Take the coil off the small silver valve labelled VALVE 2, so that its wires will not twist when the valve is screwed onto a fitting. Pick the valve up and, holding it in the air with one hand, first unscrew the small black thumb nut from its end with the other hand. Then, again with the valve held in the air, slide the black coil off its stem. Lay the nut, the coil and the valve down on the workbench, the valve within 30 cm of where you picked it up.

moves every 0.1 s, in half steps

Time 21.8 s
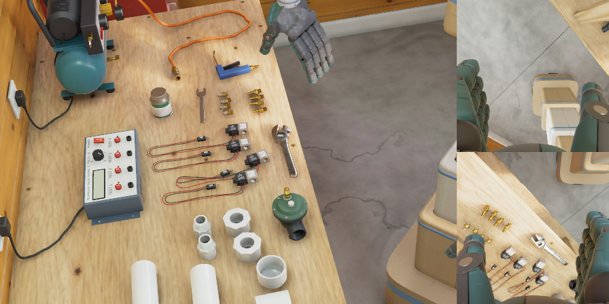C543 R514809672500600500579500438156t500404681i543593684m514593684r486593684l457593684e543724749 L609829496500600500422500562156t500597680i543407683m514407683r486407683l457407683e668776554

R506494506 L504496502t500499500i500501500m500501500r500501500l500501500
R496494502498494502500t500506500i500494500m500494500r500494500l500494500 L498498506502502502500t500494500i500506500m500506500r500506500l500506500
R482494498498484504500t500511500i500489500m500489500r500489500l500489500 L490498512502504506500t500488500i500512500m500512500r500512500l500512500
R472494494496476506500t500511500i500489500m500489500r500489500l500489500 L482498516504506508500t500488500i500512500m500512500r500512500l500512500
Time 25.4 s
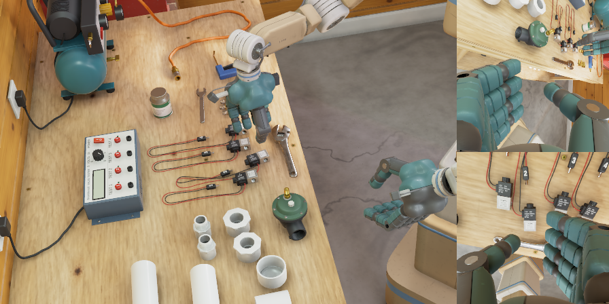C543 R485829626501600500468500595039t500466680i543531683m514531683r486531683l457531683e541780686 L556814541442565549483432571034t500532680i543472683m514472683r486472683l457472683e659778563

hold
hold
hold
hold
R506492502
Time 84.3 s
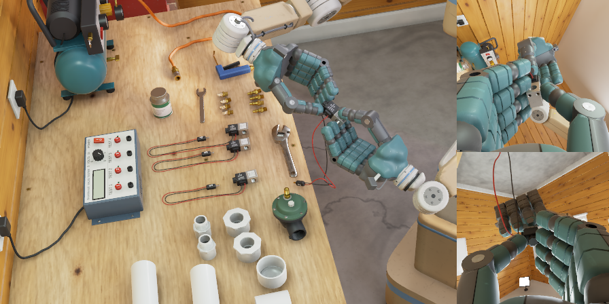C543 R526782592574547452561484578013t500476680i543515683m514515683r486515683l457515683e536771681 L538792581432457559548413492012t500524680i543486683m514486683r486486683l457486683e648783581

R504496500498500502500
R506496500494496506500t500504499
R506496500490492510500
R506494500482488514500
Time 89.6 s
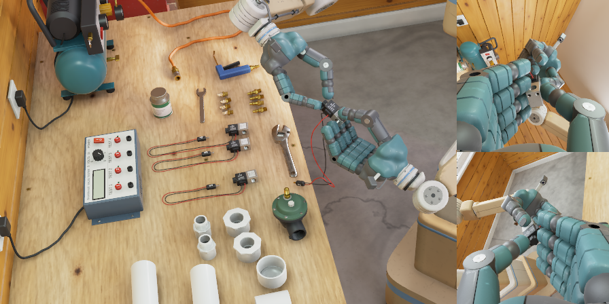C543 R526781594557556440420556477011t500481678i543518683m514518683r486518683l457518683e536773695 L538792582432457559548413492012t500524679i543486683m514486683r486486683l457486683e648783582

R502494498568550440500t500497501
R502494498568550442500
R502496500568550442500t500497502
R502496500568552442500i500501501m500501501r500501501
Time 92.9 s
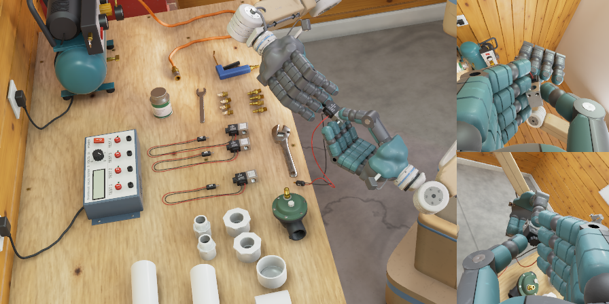C543 R527783593562543434461444427014t500478680i543518684m514518684r486518684l457518684e539776699 L538792581432457559548413492012t500524679i543486683m514486683r486486683l457486683e648783581

Rt500505500i500495500m500495500r500495500l500495500
Rt500503499i500498499m500498499r500498499l500498499
Rt500510496i500496498m500496498r500496498l500496498
R506496498496496504500t500517492i500493497m500493497r500493497l500493497
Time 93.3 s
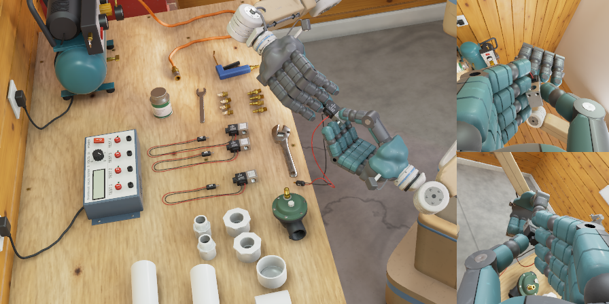C543 R527783594562543434461445427008t500480680i543514683m514514683r486514683l457514683e539776699 L538792581432457559548413492012t500524679i543486683m514486683r486486683l457486683e648783581

R504496498480486518500t500520491i500493497m500493497r500492497l500493497
R504498498462474532500t500520490i500492496m500492496r500492496l500492496
R504498496444460546500t500519491
R504496496432450558500
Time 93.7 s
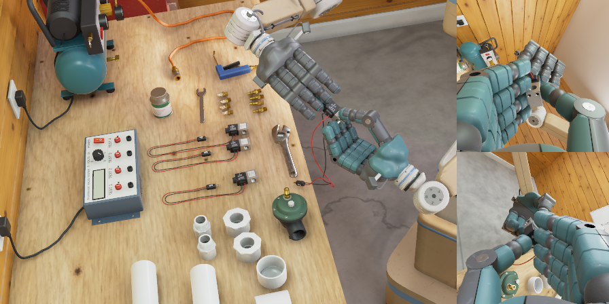C543 R526783593565541435488422439002t500485678i543512682m514512682r486512682l457512682e539776696 L538792581432457559548413493012t500524679i543486683m514486683r486486683l457486683e648783581

R506496496428446562500
R506496496430448562500
R508496494430448562500t500509496i500496499m500496499r500496499l500496499
R508494494428446562500t500508497
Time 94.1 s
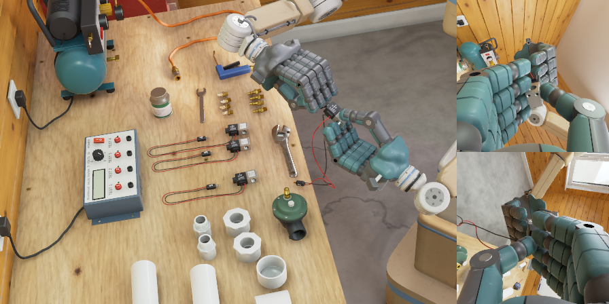C543 R526783593571539441543410492000t500493674i543509681m514509681r486509681l457509681e538775690 L539792581432457559548413492011t500523679i543486683m514486683r486486683l457486683e649783581

R508494494428446562500i500496499m500496499r500496499l500496499
R508494494430448562500t500509496i500495499m500495499r500495499l500495499
R510494494430448562500t500508497i500496499m500496499r500496499l500496499
R510494494430446562500t500507497
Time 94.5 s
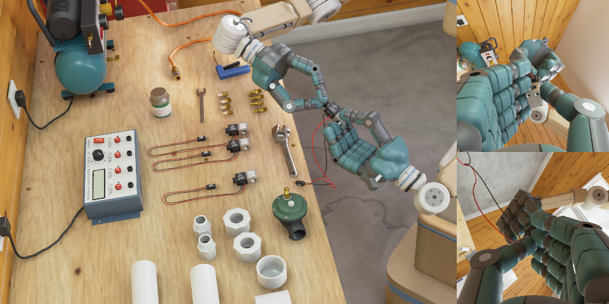C543 R525782592574543448568450554000t500493675i543508681m514508681r486508681l457508681e536772683 L539792581432457559548413492011t500523679i543486683m514486683r486486683l457486683e649783581

R512494496430446562500t500506498i500497499m500497499r500497499l500497499
R512494496430448562500t500504499i500498500m500498500r500498500l500498500
R512494498430448560500t500503500i500499500m500499500r500499500l500499500
R512494498430448560500t500502500
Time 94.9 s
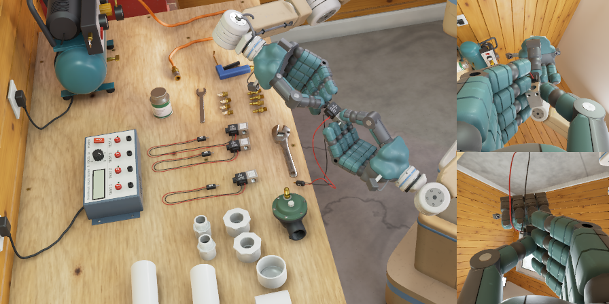C543 R525782592572551452546516587000t500493675i543508682m514508682r486508682l457508682e536770681 L539792581432457559548413492011t500523679i543486683m514486683r486486683l457486683e649783581

R512496498430448562500t500501501l500499500
R514498500430448562500t500499501i500501500m500501500r500501500l500501500
R514498502430446562500t500497502
R512498500430446562500t500496503i500502501m500502501r500502501l500502501
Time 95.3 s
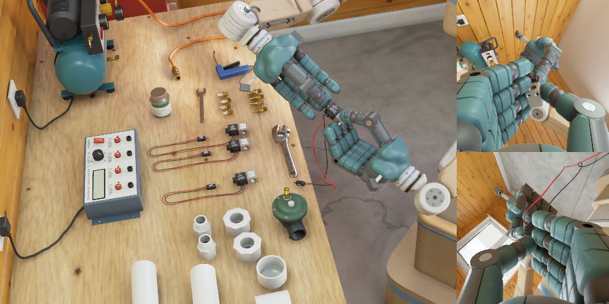C543 R526781592565558451493569572000t500492676i543510682m514510682r486510682l457510682e535771684 L539792581432457559548413492011t500523679i543486683m514486683r486486683l457486683e649783581

R512500500430446562500t500495503
R512500502428448560500
R512500502428448560500
R512502502430448562500t500494503i500501500m500501500r500501500l500501500
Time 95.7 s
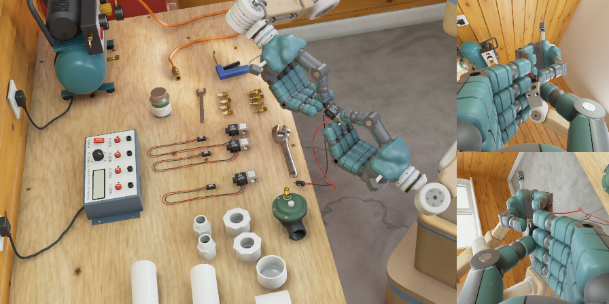C543 R527781593559558444439577516000t500492676i543511683m514511683r486511683l457511683e536772691 L539792581432457559548413492011t500523679i543486683m514486683r486486683l457486683e649783581

R510502500430448562500
R510502500430446560500t500493503
R508504500430446560500
R508504500430450560500t500495503
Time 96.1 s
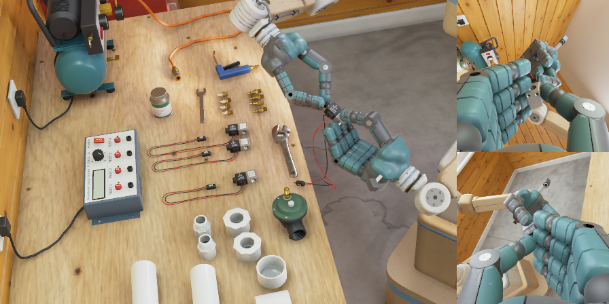C543 R527781593557554438418535455000t500491676i543512683m514512683r486512683l457512683e537774697 L539792581432457559548412492011t500523679i543486683m514486683r486486683l457486683e649783581

R508504498434454556500t500498502i500499500m500499500r500499500l500499500
R508504498446460548500t500493504i500501501m500501501r500502501l500501501
R508502496468476528500t500491505
Rt500490505
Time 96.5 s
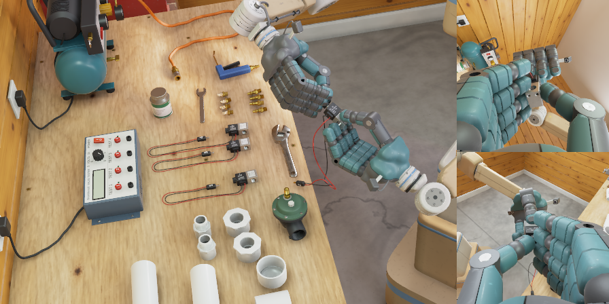C543 R527782594558548434431487429000t500489678i543512683m514512683r486512683l457512683e538775700 L539793581431458559548412492011t500523679i543486683m514486683r486486683l457486683e649783581

Rt500490505i500501500m500501500l500501500
Rt500491504
R508498500
hold
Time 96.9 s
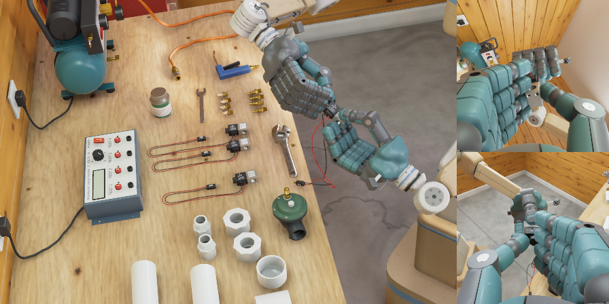C543 R527782593558548434431486429007t500480682i543513684m514513684r486513684l457513684e538775699 L538792581432457559548413492011t500523679i543486683m514486683r486486683l457486683e648783581

Rt500496500i500502500m500502500r500503500l500502500
R504496500t500492500i500506500m500507500r500508500l500506500
R502494502t500492499i500506500m500508500r500509500l500506500
Rt500496498m500508500r500507500
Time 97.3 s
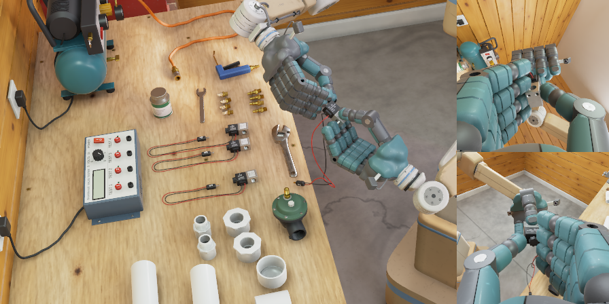C543 R527782593558548434431486429018t500475682i543518684m514518684r486518684l457518684e538775700 L538792581432457559548413492011t500523679i543486683m514486683r486486683l457486683e648783581

Rt500502498m500502500r500502500 Lt500472488i500514494m500515493r500519490l500514494
Lt500477491i500511495m500513494r500516492l500511495
Rt500503499m500499500r500499500 Lt500479493i500510496m500512495l500510496
R506498500
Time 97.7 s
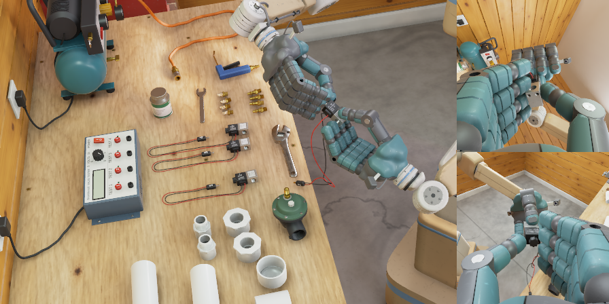C543 R527782594558548434431486429019t500475681i543520683m514520683r486520683l457520683e538775700 L538792582432457559548413492012t500524679i543486683m514486683r486486683l457486683e648783582

Rt500502500
hold
hold
Rt500505500i500495500m500495500r500495500l500495500
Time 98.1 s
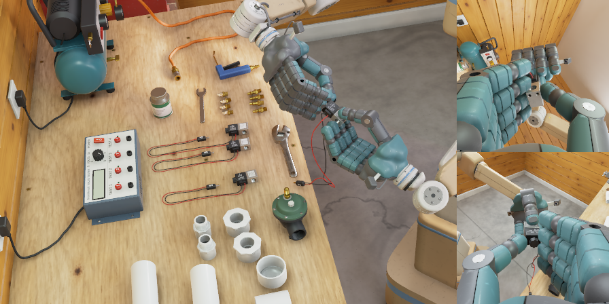C543 R527782593558548434431486429017t500477681i543519683m514519683r486519683l457519683e538775699 L538792581432457559548413492012t500524680i543486683m514486683r486486683l457486683e648783581

Rt500505500
Rt500502500i500495500m500495500r500495500l500495500
Rt500502499i500501500m500501500r500501500l500501500
Rt500504498i500500499m500500499r500501499l500500499
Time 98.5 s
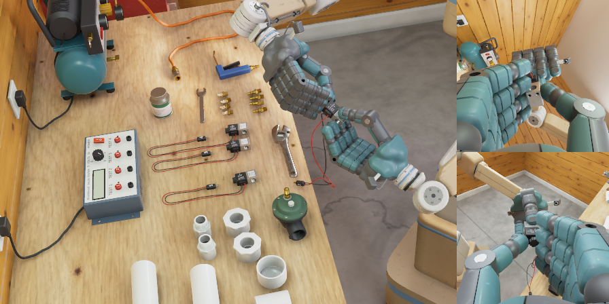C543 R527782593558548434431486429011t500479681i543516684m514516684r486516684l457516684e538775700 L538792581432457559548413492012t500524680i543486683m514486683r486486683l457486683e648783581

hold
Rt500505498i500498499m500498499r500498499l500498499
Rt500504499r500498500
hold
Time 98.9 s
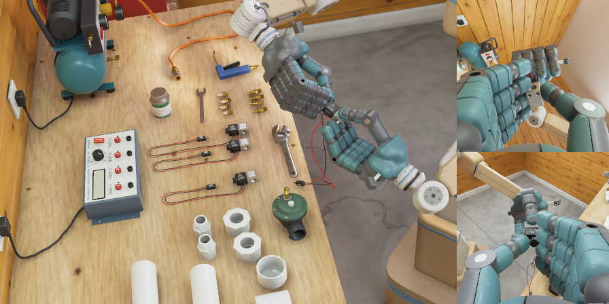C543 R527782593558548434431486429008t500481679i543515683m514516683r486516683l457515683e538775700 L538792581432457559548413492012t500524680i543486683m514486683r486486683l457486683e648783581

R504496500498498502500t500504499
R504496500496498504500m500498500
R502494502t500505499i500498500r500498500l500498500
R502494504498498502500t500503499 Lt500475490i500511496m500513495l500511496
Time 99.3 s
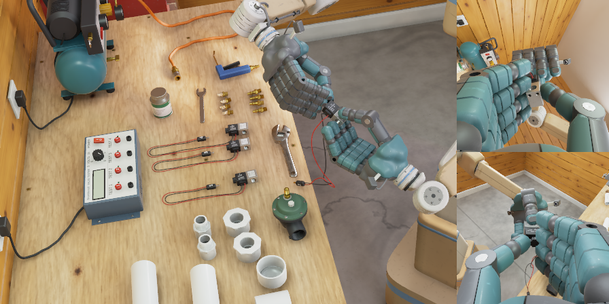C543 R527782594558548434432484428007t500482679i543515683m514515683r486515683l457515683e538775700 L538792581432457559548413492012t500524680i543486683m514486683r486486683l457486683e648783581

R500494504496498504500i500499500l500499500
R498492504t500503499 Lt500477491i500510496m500512495l500510496
R498490508i500498499l500498499
R496490508
